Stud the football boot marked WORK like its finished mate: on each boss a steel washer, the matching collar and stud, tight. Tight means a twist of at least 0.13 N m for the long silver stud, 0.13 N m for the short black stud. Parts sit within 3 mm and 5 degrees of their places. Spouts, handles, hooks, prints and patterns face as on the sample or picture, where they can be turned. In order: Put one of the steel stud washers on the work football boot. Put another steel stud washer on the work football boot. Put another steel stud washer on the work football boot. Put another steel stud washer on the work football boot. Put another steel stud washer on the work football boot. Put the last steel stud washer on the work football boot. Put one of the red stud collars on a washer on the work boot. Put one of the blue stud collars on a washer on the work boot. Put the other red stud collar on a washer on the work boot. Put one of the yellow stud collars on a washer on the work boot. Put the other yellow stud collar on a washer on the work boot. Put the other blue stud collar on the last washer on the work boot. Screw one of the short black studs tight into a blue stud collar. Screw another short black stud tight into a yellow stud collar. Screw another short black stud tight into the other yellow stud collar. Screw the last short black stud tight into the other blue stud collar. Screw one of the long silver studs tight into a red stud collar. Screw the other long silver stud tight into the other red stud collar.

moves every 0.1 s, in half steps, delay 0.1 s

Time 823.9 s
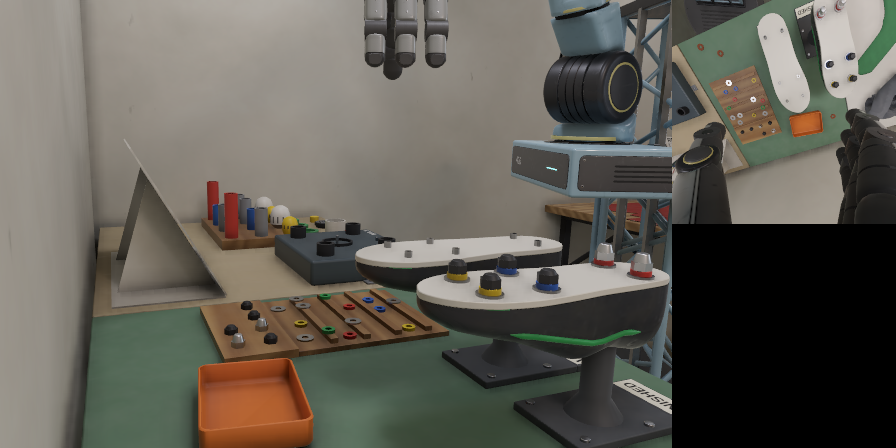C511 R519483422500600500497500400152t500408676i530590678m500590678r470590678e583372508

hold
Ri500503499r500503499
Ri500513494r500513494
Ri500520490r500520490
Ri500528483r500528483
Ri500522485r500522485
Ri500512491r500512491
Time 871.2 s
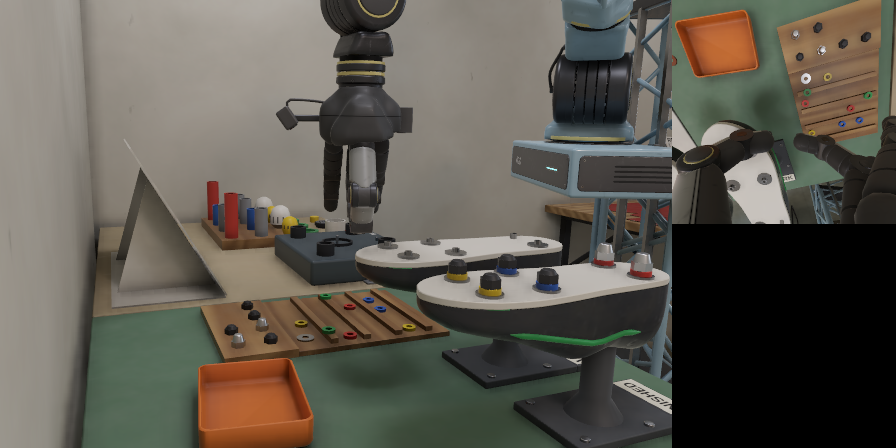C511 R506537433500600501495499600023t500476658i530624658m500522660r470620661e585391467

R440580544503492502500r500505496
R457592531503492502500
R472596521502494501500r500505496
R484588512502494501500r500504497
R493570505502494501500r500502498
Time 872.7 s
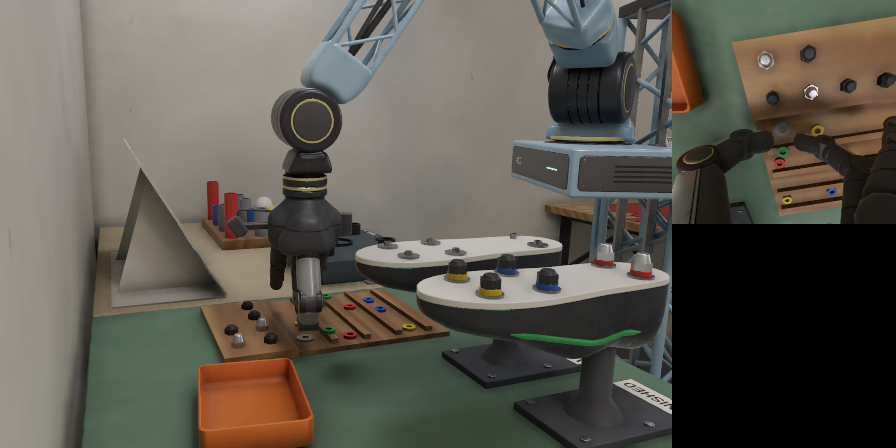C511 R490573444499600505484495599023t500476658i530624657m500522660r470623659e561413459

R502526501
R500518500
R500514500
hold
hold
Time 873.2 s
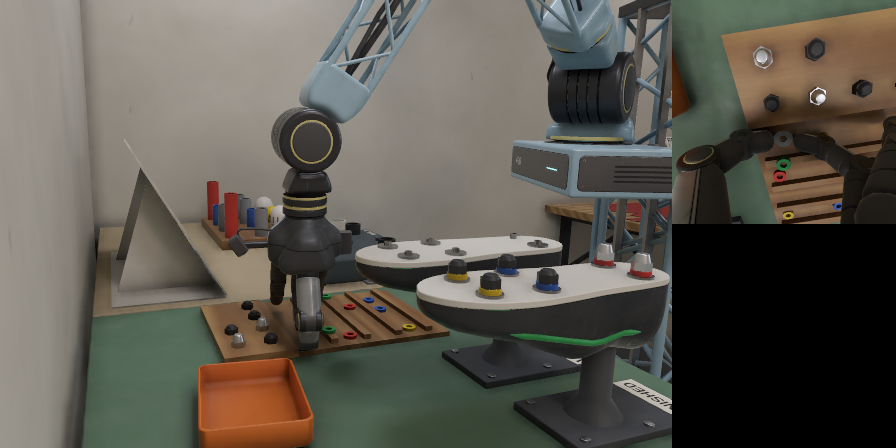C511 R490578444499600505484495599023t500476658i530624657m500522660r470623659e559416458

Rt500501500m500498500r500502498
Rt500505500m500495500
Rm500495500
Rm500495500
Rt500499500m500498499
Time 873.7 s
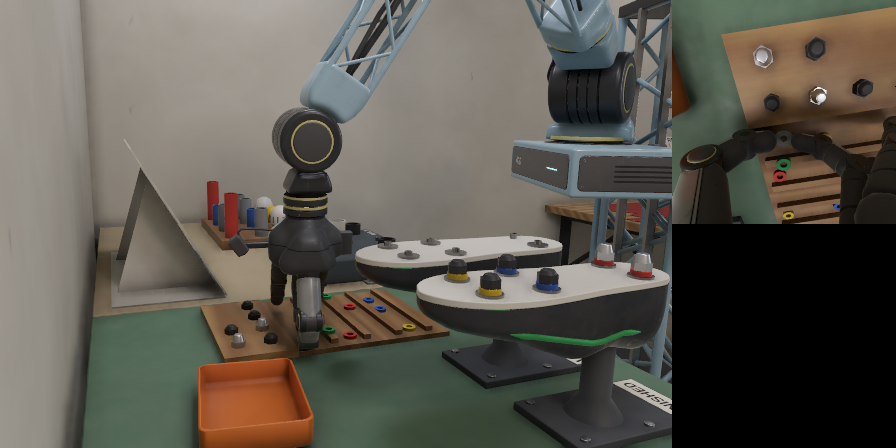C511 R491578444499600505484495599016t500479658i530624657m500519661r470622660e559416458

Rt500501498i500497503m500495497r500501499
R499500502i500493506r500497502
R500488500500504500500t500502499i500493506r500495504
R500472500500506500500t500503499i500492506r500496503
R503450499500508500500i500492506r500499501
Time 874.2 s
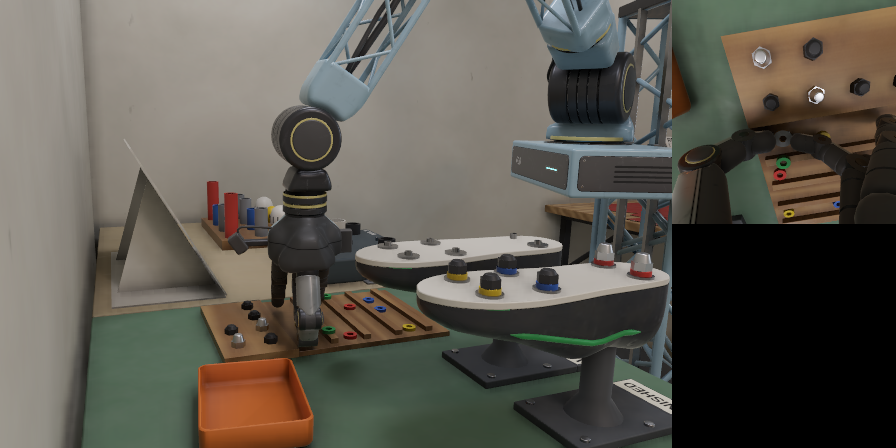C511 R490576444499600505486495599017t500478658i530618662m500518660r470615665e559416458

R506430501500508500500i500492505
R517412498500510500500i500493505r500501499
R532402497500510500500
R548402493501510498500i500496503
R561408494503510499500i500497501r500498501
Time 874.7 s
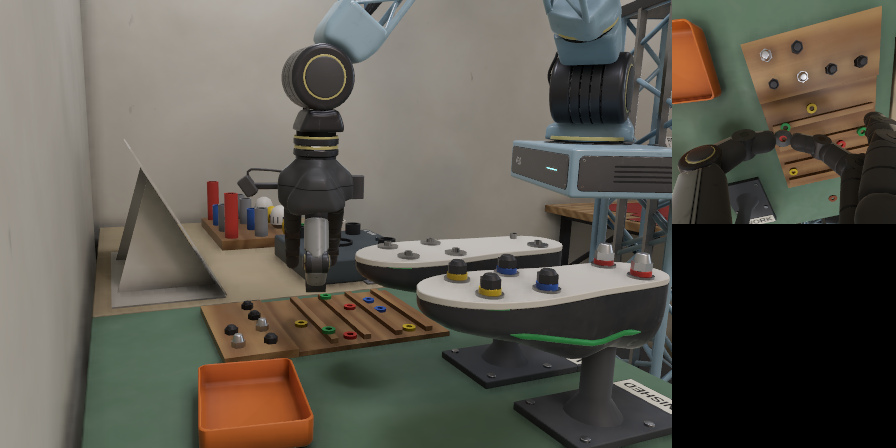C511 R497553443499600504495496600016t500478658i530608670m500518660r470613666e574400463

R574418492503510499500i500499500r500497502
R585428489501510498500i500499500r500496502
R592438489501508498500r500496502
R597448489501508498500r500496502
R602456487501508498500r500496502
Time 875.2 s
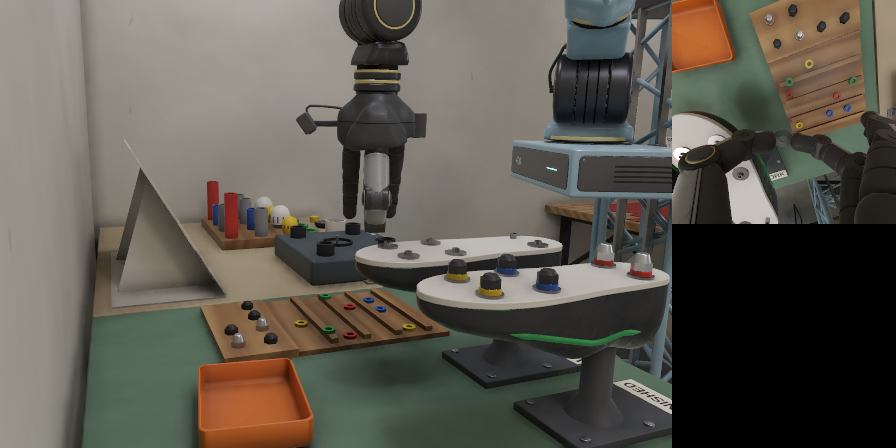C511 R519535440500600505503495600016t500478658i530606671m500518660r470608669e595385471

R605464487501508498500e580462525
R607474486501508498500e576468525
R607482486503506499500
R598492490
R587498493500502500500e534480529
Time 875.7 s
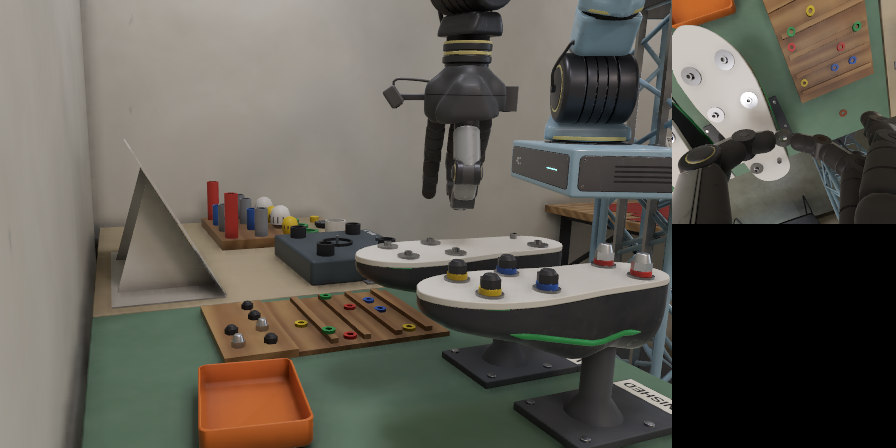C511 R544528437500600505509495599016t500478658i530606671m500518660r470605671e611377477

R571506493e512484528
R552510493e501490519
R535512495e498498508
R521510496
R510504499
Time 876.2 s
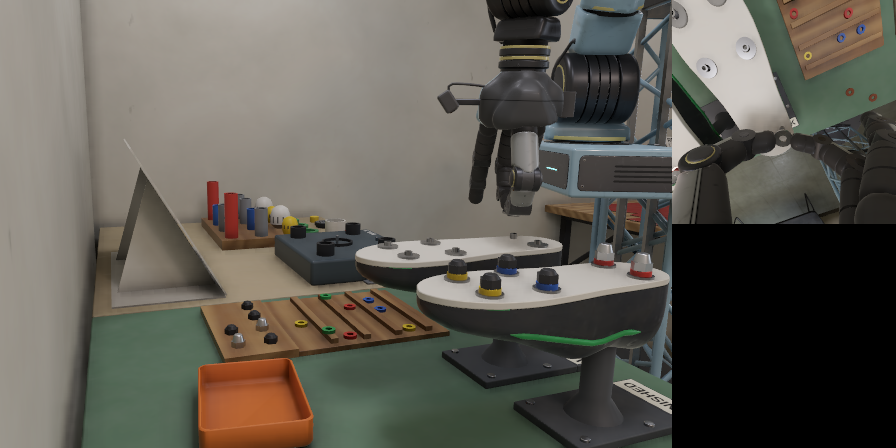C511 R559531435500600505510495599016t500478658i530605671m500518660r470605671e615374482

hold
hold
R499512502
R497524501
R497528501
R497522501
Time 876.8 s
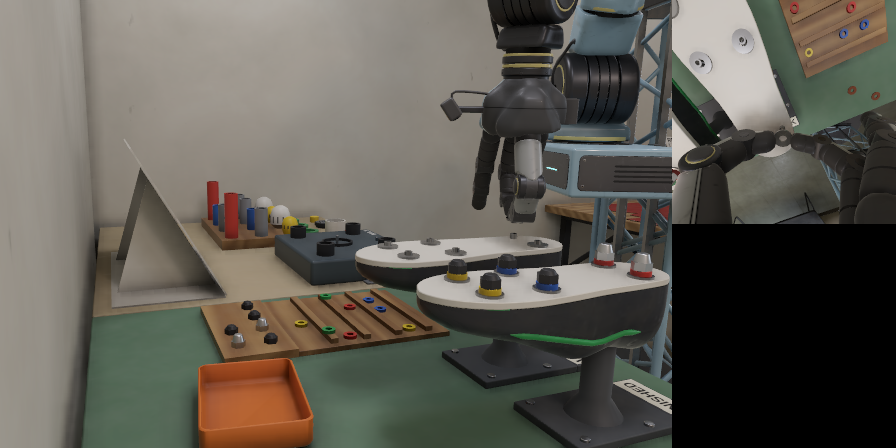C511 R559534435500600505510495599016t500478658i530605671m500518660r470605671e614376479

R501514503
R500510500
R500508500
R500506500
hold
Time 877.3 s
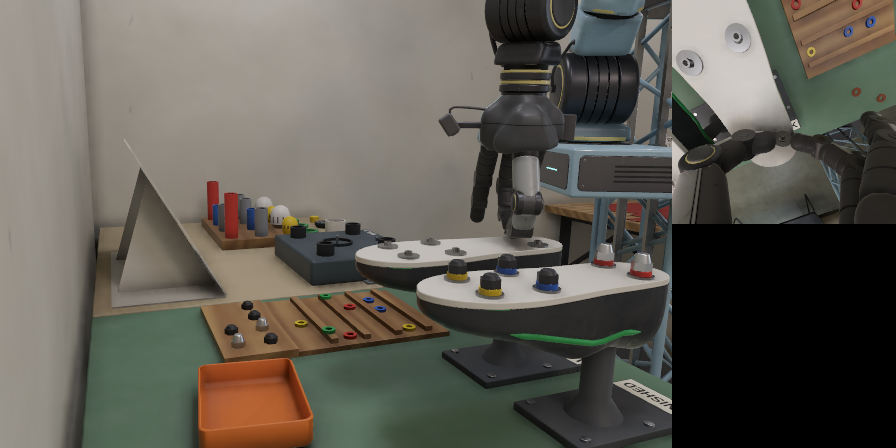C511 R559538435500600505510495599016t500478658i530606671m500518660r470605671e613377477

R500500500
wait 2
R499504502
R499506502t500502499m500497499
Rt500501500m500499500
Rt500499500m500501500
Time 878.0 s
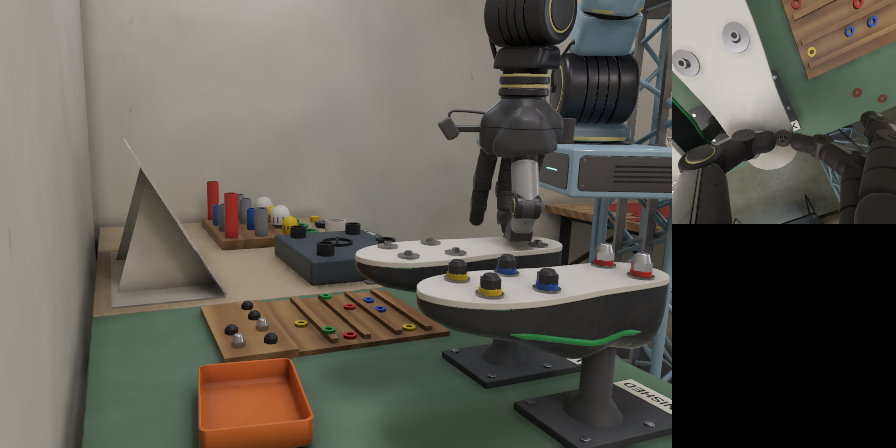C511 R559539435500600505510495599016t500478658i530605671m500518660r470605671e613377477

hold
Rt500498500
Rm500502500
Rt500496501m500503500
hold
Rt500496501
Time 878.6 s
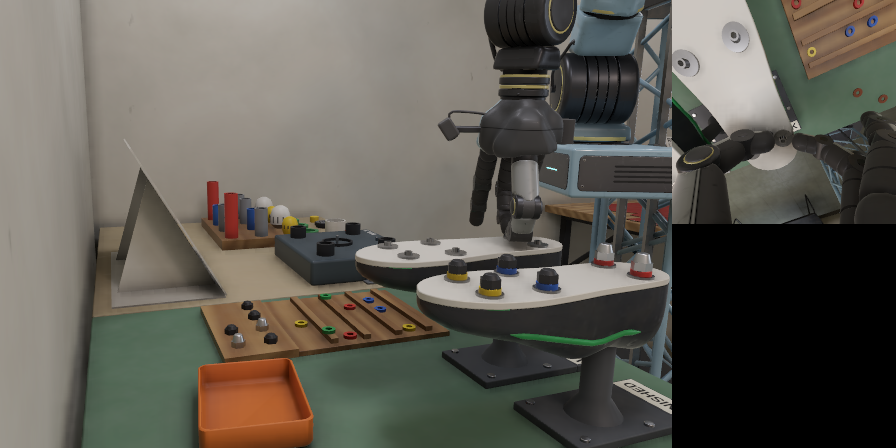C511 R559539435500600505510495599023t500475658i530606671m500521660r470605671e613377477

hold
R500500500500498500500t500497501
R496488502500494500500
R490476510500490500500
R464480530498490499500t500501500i500506496r500506496
R439494550498488499500t500504500i500519486m500498500r500520486
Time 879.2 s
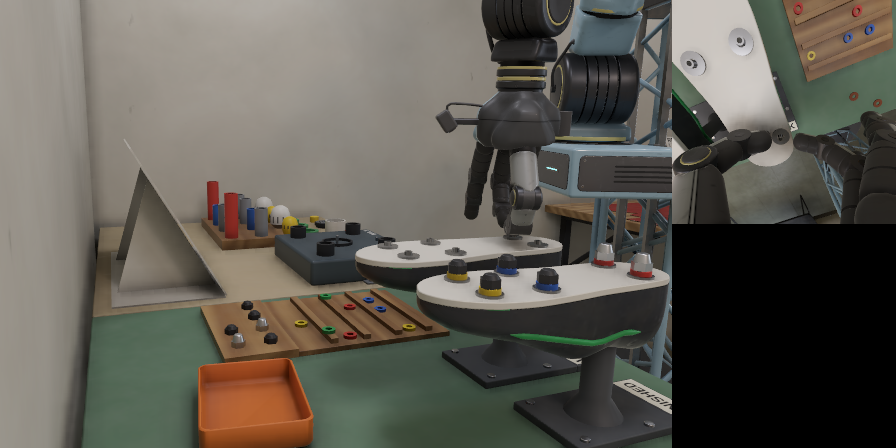C511 R556535438500600504504496600025t500473658i530606670m500522660r470606670e612375480

R419512564498488499500t500503499i500518487m500498499r500518487
R416520569500488500500t500504499i500507495m500496498r500507495
R415530571500488500500t500503500i500505496m500499500r500504496
R416536569497486501500t500501500i500501499m500498500r500502499
R418542566497486501500t500501499i500496503m500497499r500496503
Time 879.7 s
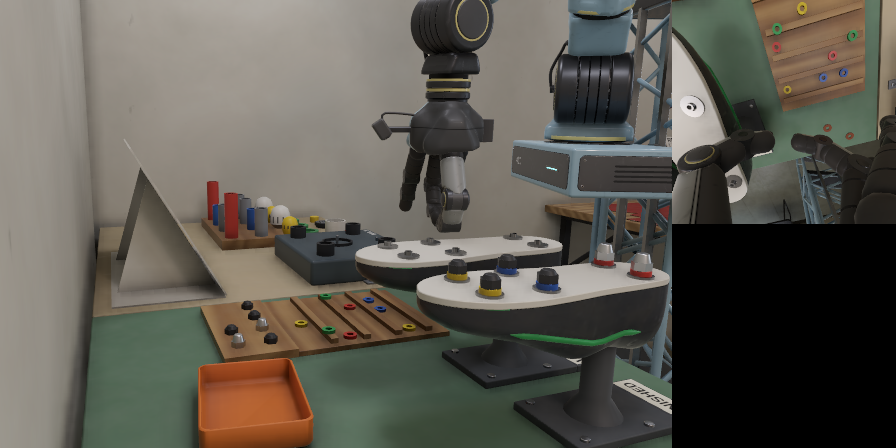C511 R534541455500600503492497600018t500477658i530623658m500519660r470623658e595378482

R424546564499488502500t500500499i500501499m500500501r500501499
R426552561499488502500t500501500m500502501r500502498
R424558560497488501500i500504497
R430564557497486501500
R440570551497488501500
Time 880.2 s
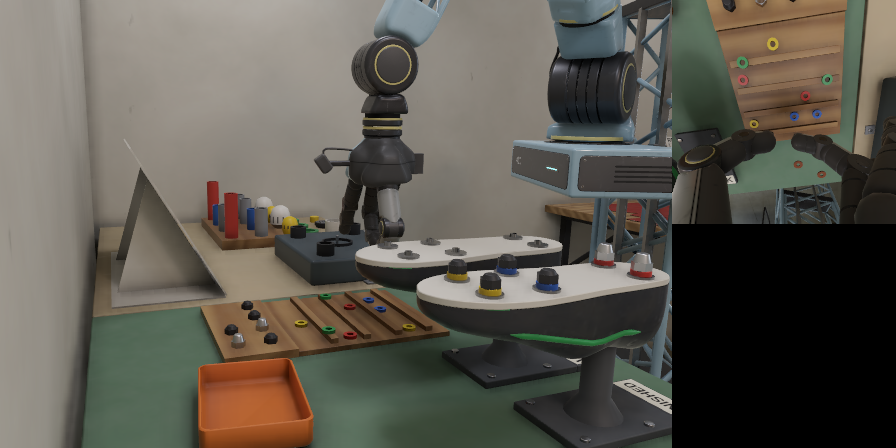C511 R515556472500600501480499598018t500478658i530625657m500519660r470624657e571387484

R456566537499488502500
R468558528499488502500
R483542513497488501500
R492528507497490501500
R499514502500494500500
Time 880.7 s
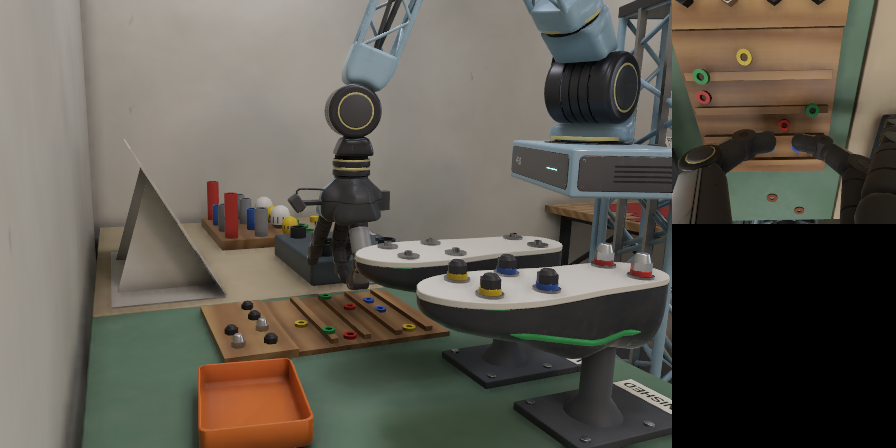C511 R507569478500600500470500595018t500478658i530625657m500520660r470624657e557395487

hold
hold
hold
R499514502
R499528502
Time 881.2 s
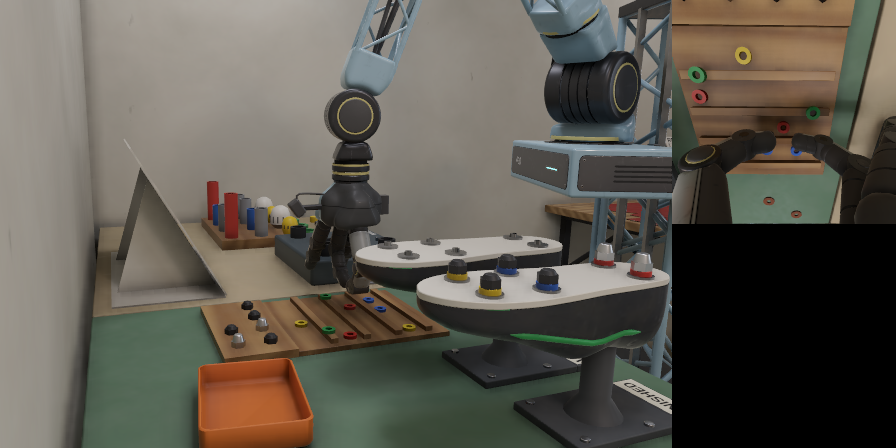C511 R507571478500600500469500595018t500478658i530625657m500520660r470624657e555397486

R499532502
R502526501
R502520501
R500514500
hold
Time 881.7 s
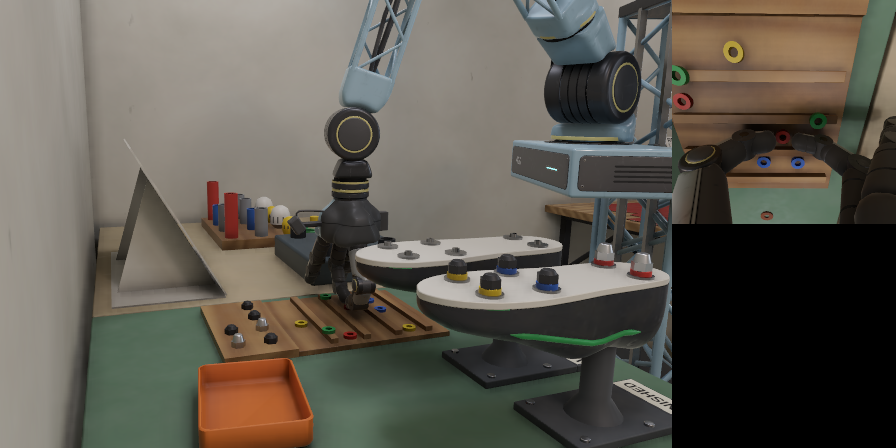C511 R507577478500600500469500595018t500478658i530625657m500520660r470624657e550401485

R500502500
Rt500502500m500498500
R500500500t500505500m500495500
Rm500495500
Rt500504500m500495500
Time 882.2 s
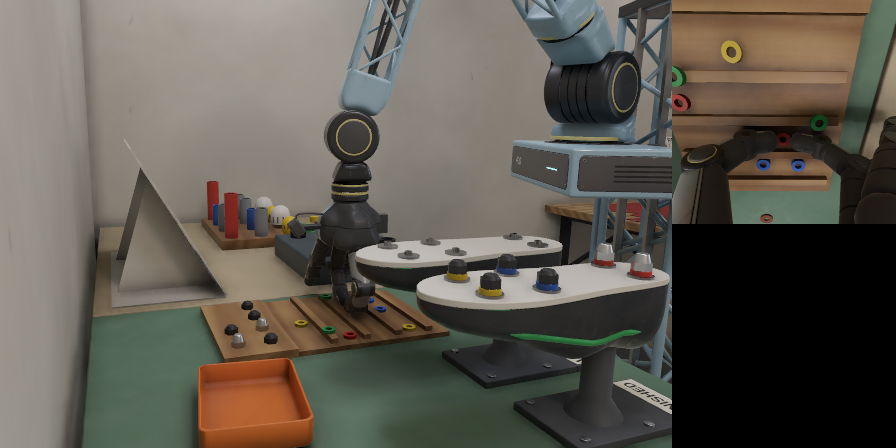C511 R507578478500600500469500595013t500481658i530625657m500517660r470624657e550401485

Rt500500499m500498499r500500501
Rt500501498i500497503m500496497r500495504
R500498500i500493506r500493506
R500488500t500503499i500492506m500496498r500492506
R503474499t500503499i500493506r500497502
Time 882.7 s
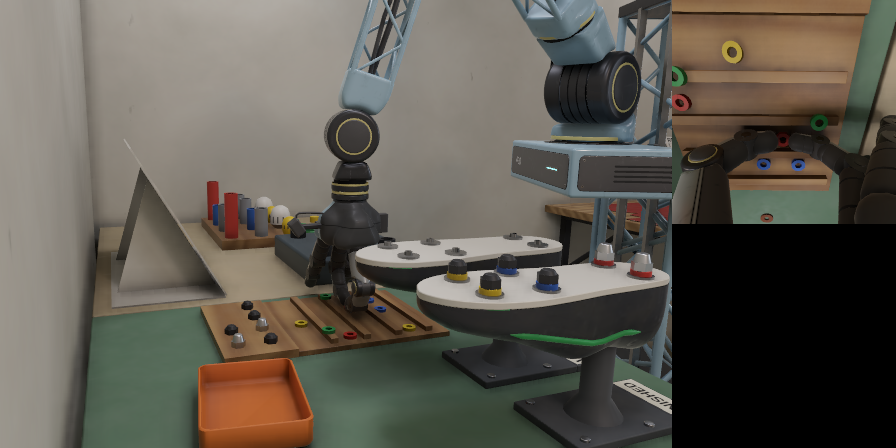C511 R507577478500600500469500595012t500480658i530619662m500516660r470615665e551400486

R511454493i500493505
R520438481i500493505r500502498
R535428467i500496503
R549424455i500496503r500504497
R559426446
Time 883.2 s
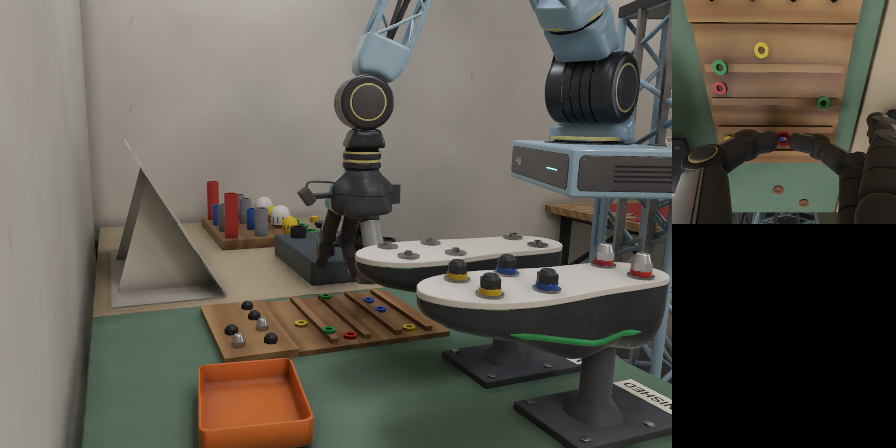C511 R514561472500600500469500595012t500481658i530611668m500516660r470609670e566389485

R561430443i500499501
R566436439
R568440438i500502498
R569444436i500503498
R570446434
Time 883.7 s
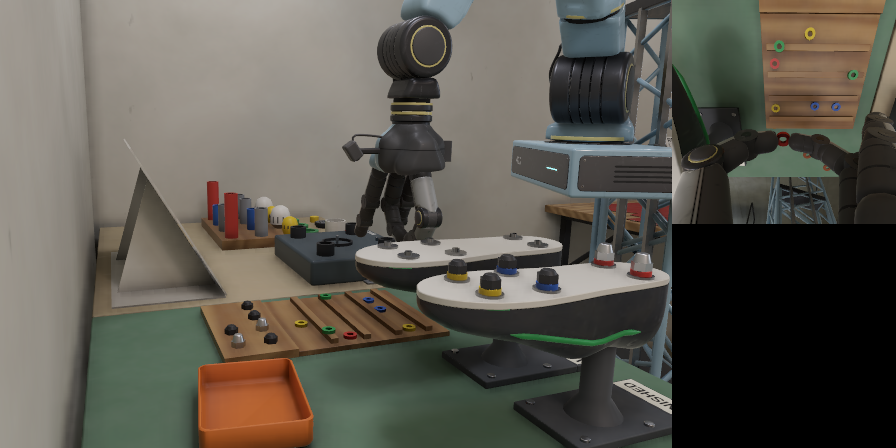C511 R529545457500600500469500595012t500481658i530610669m500516660r470610669e585380484

R571448433
R572452431
R572458431
R574462432
R569472436
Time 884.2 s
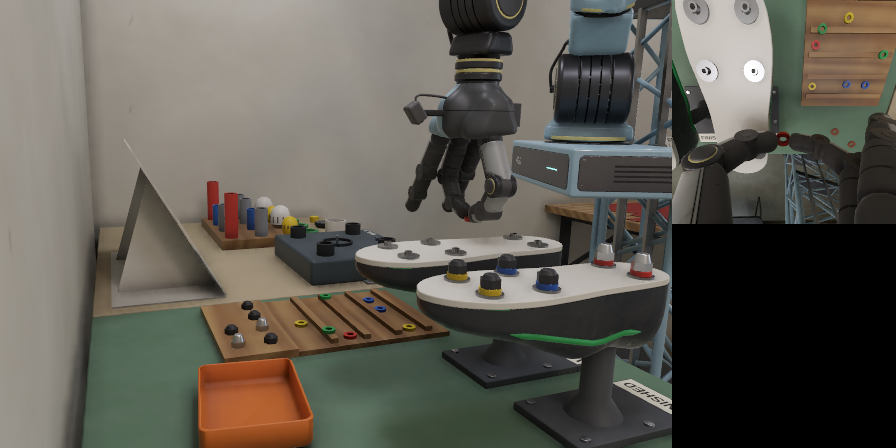C511 R548533439500600500469500595012t500481658i530613667m500516660r470610669e603374486

R563482444
R549494455
R539502465
R526508476
R515510486
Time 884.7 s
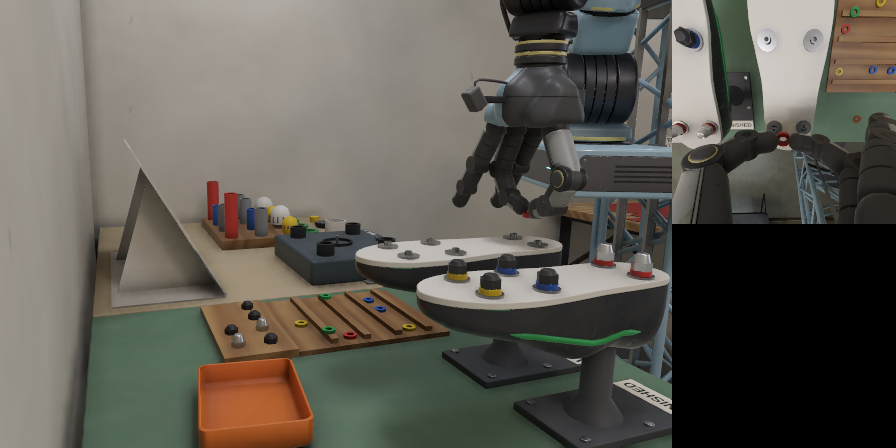C511 R562530426500600500469500595012t500481658i530613667m500516660r470610669e612374483

hold
hold
R499500502
hold
R500502500
R500510496
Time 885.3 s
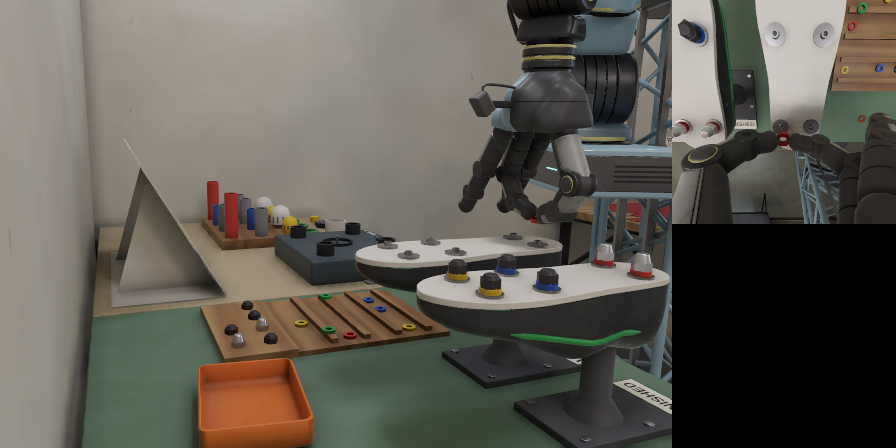C511 R563531425500600500469500595012t500481658i530613667m500516660r470610669e612374482

R500520493
R500522493
R499518497
R500512500
R500512500
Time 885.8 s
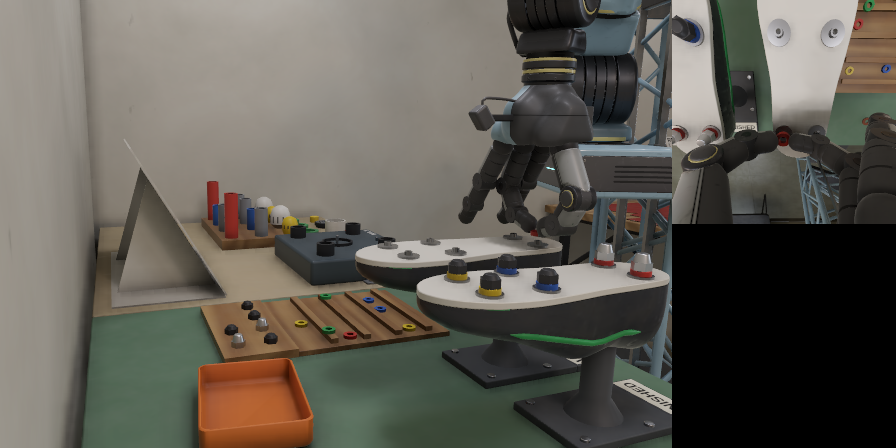C511 R563536424500600500469500595012t500481658i530613667m500516660r470610669e611377478

R500510500
R502508501
hold
R500502500
Rt500503498m500497499
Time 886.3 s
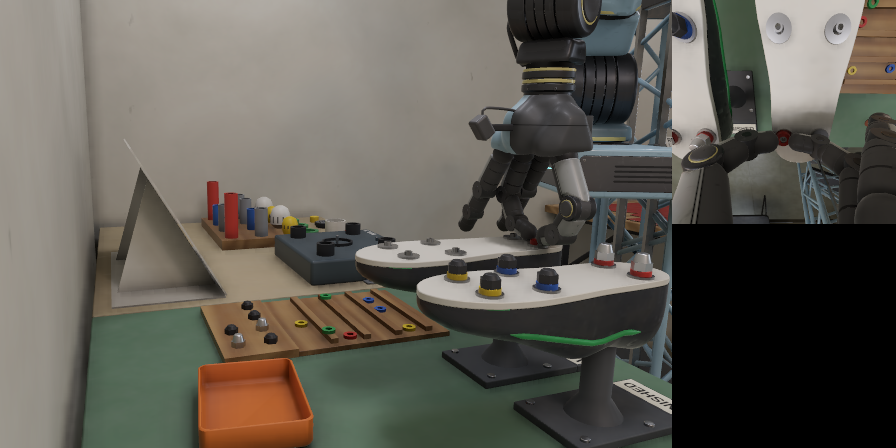C511 R563538424500600500469500595011t500481658i530613667m500516660r470610669e610377477

hold
Rm500498500r500503498
Rt500501500m500499500r500501499
Rt500499500m500500499r500501500
Rm500501500
Rt500498500r500499501
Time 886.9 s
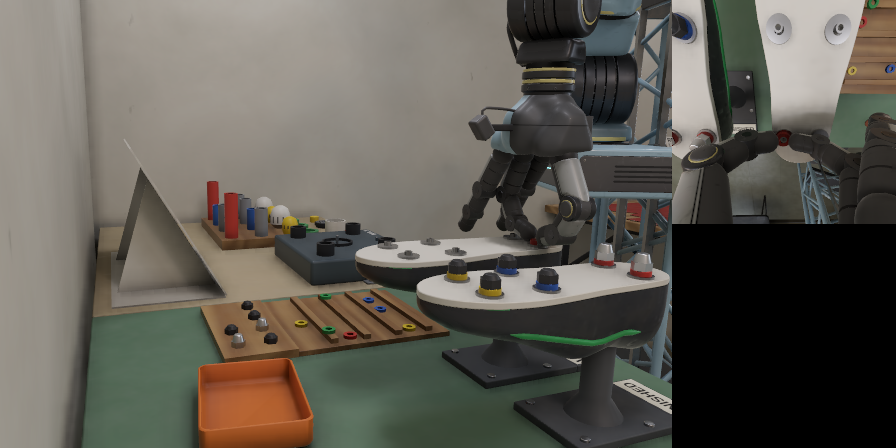C511 R563538424500600500469500595012t500481658i530613667m500516660r470611668e610377477

Rt500498500m500502500r500499501
Rt500498500m500503500
Ri500502498r500503498
R499496502i500506495r500508494
R499484502i500509493r500511492
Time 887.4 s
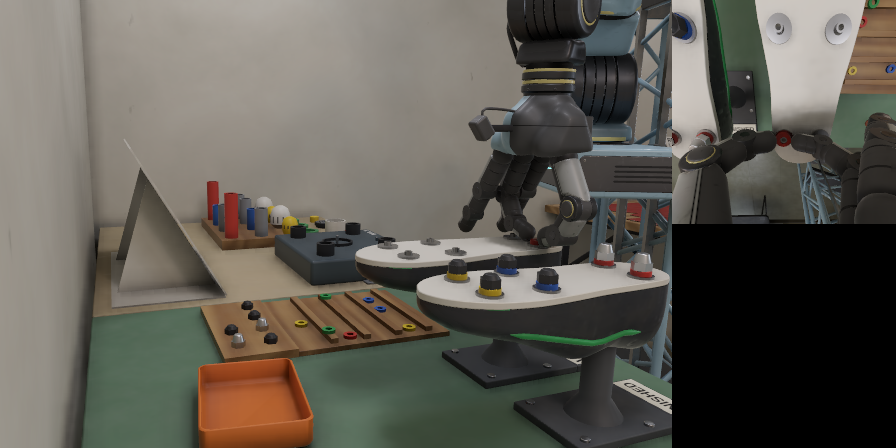C511 R563538424500600500469500595017t500479658i530613667m500519660r470612667e610377477

R497470505i500510492r500510492
R483460522500498500500i500509493r500506495
R463462543r500505495
R444480565502498501500i500504496r500504496
R434502578502496501500
